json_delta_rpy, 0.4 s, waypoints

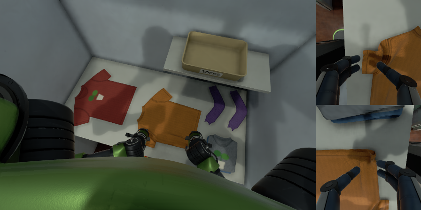R 234 -147 72, 1 0 -100, -100 8 -1, 36, tips 0 -27 146, 12 27 147, -12 26 147. L 200 114 62, 0 0 -100, 100 -8 0, 36, tips 0 27 146, 12 -26 147, -12 -26 146. Base. Camera 88 11 891, 39 7 -92, 19 -98 0

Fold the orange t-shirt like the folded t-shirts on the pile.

{"right": {"position": {"x": -16.3, "y": -4.7, "z": -31.9}, "rotation": {"roll": 0.0, "pitch": -0.1, "yaw": -0.1}, "grip": 0.28, "thumb": {"thumb_x": 0.0, "thumb_y": 0.1, "thumb_z": 0.0}, "index": {"index_x": 0.0, "index_y": -0.1, "index_z": 0.1}, "middle": {"middle_x": 0.0, "middle_y": 0.4, "middle_z": 0.2}}, "left": {"position": {"x": 10.9, "y": -19.4, "z": -25.6}, "thumb": {"thumb_x": 0.0, "thumb_y": 0.8, "thumb_z": 0.4}, "index": {"index_x": 0.0, "index_y": -0.5, "index_z": 0.2}, "middle": {"middle_x": 0.0, "middle_y": -0.4, "middle_z": -0.3}}, "base": {"forward": -0.1, "left": 0.0, "turn_left": 0.0}}
